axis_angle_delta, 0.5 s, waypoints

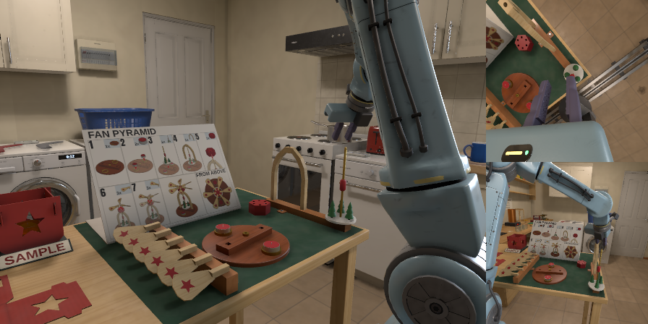R 413 -352 1119, 47 -26 -84, -49 -87 -1, 25. Camera -37 407 1208, 74 -65 -19, -66 -75 1

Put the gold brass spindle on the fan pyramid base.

position: -0.5 -0.6 -0.7; rotation: -0.36 -0.07 -0.93 0.9
